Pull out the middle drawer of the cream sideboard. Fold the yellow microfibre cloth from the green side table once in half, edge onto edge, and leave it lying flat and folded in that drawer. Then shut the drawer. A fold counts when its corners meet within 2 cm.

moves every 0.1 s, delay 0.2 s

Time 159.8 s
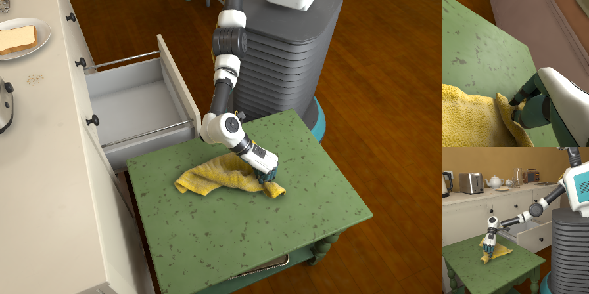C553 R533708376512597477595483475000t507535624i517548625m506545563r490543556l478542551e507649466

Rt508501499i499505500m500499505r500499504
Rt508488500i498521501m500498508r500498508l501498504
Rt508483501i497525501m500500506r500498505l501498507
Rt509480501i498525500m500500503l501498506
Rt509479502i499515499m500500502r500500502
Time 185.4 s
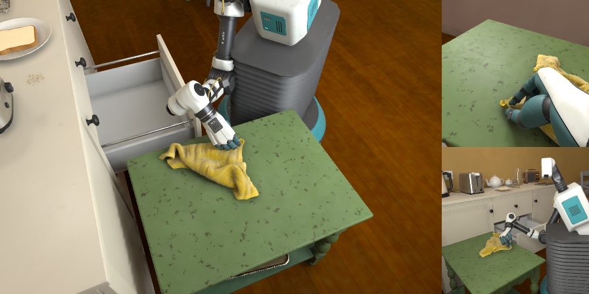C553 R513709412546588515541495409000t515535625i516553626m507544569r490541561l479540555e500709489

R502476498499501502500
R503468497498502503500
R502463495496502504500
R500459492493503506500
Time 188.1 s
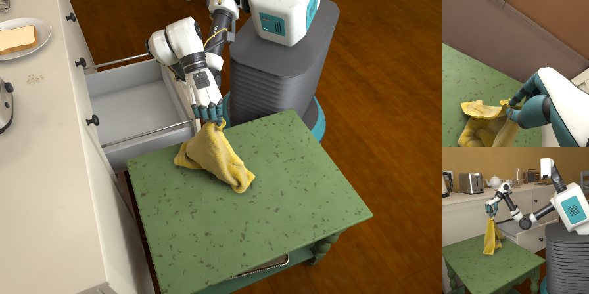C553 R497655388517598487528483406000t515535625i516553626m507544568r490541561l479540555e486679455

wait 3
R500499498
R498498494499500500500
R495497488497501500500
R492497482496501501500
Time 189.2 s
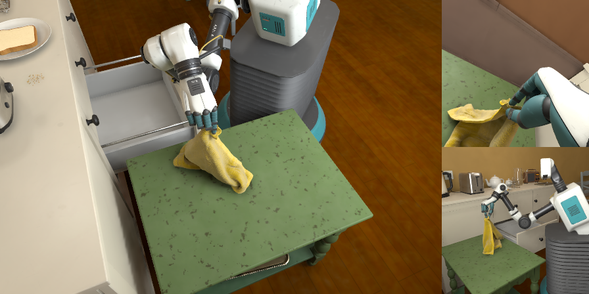C553 R492654378516597481526477406000t515535625i516553626m507544568r490541561l479540555e483676454

R483510461493503500500
R483514461494504501500
R485520463495504501500
R486524465496505500500
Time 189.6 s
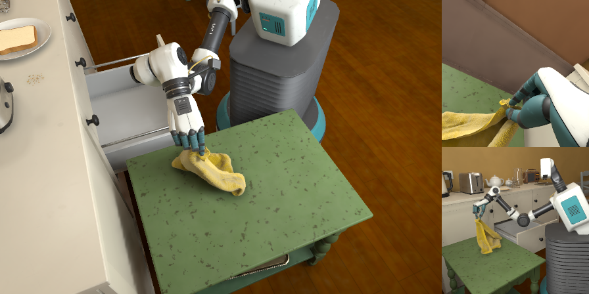C553 R485658362515595472522469407000t515535625i516553626m507544568r490541561l479540555e481673453

R487528468496505500500
R488531470497505501500
R489533473497505501500
R491533475498505501500
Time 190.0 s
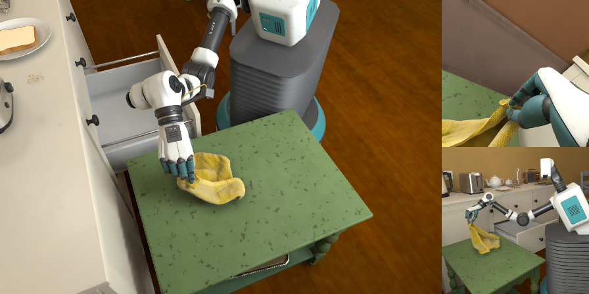C553 R479669349513594468517466408000t514535625i516553626m507544568r490541561l479540555e481672452

R492533479499504501500
R493533482499504502500
R494532485499504502500
R495531487499504502500
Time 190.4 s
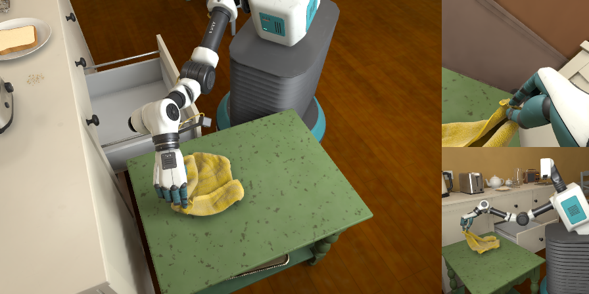C553 R475682340510593466512465407000t514535625i516553626m507544568r490541561l479540555e481671451

R496528489500503502500
R497527491500503502500
R497525493500503503500
R498524495500503502500
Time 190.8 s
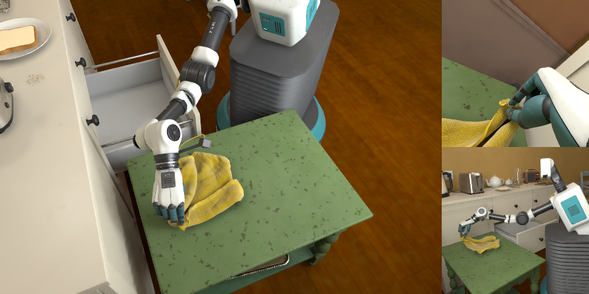C553 R473694335507594465509465407000t514535625i516553626m507544568r490541561l479540555e481669450

R498519496500502502500
R499516497500502501500
R500510498
R500507500501501501500
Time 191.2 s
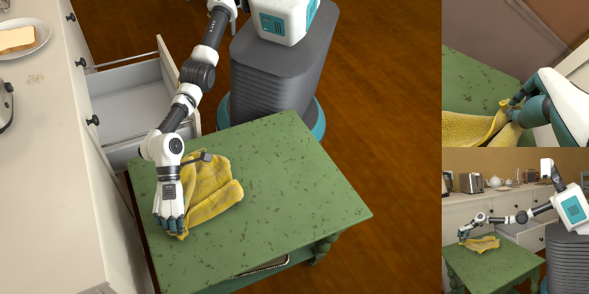C553 R471703332504594465507465407000t514535625i516553626m507544568r490541561l479540555e481667449

hold
R501499502
hold
hold
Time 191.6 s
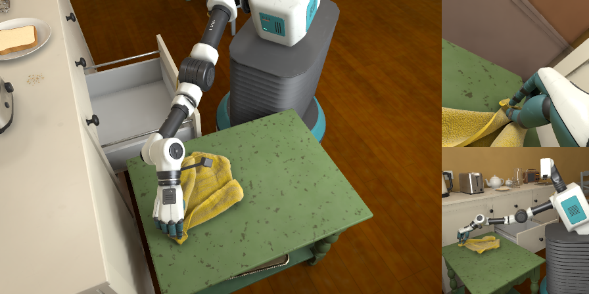C553 R471706332503594466506466406000t514535625i516553626m507544568r490541561l479540555e481665449

hold
hold
R502497503
R502496503
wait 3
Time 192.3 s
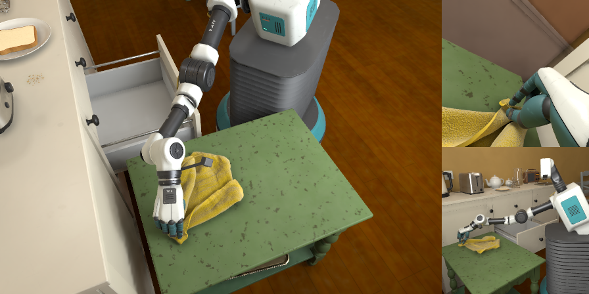C553 R471705332502594466506466406000t514535625i516553626m507544568r490541561l479540555e481666449

R501495503
R502490504499499499500
R503483507499498497500
R504476509500497496500
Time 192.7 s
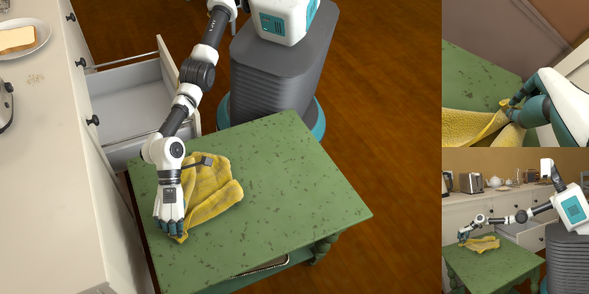C553 R471704333503594466507466406000t514535625i516553626m507544568r490541561l479540555e481667449

R505467512500496495500
R506459515500494494500
R508454519500493494500
R510450522500492494500
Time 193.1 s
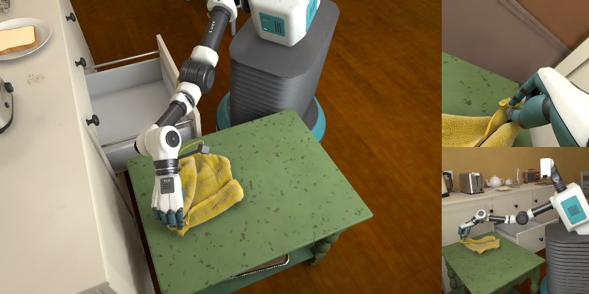C553 R473693336511593466509465407000t514535625i516553626m507544568r490541561l479540555e480670451

R512449526500492495500
R514448528501492495500
R515450530501492497500
R517450532500492498500
